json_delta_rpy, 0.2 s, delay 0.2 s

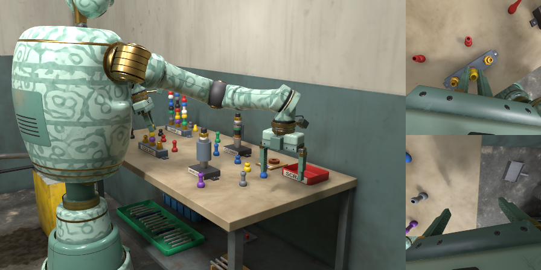R 262 -635 942, 0 0 -100, 0 -100 0, 110. L 367 20 955, 17 -29 -94, -86 -50 0, 18. Base. Camera -742 -1181 1347, 74 62 -25, 64 -77 -1

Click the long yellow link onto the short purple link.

{"left": {"position": {"x": 0.0, "y": -0.1, "z": -3.1}, "rotation": {"roll": 0.2, "pitch": 0.1, "yaw": 0.0}, "grip": 0.00}}
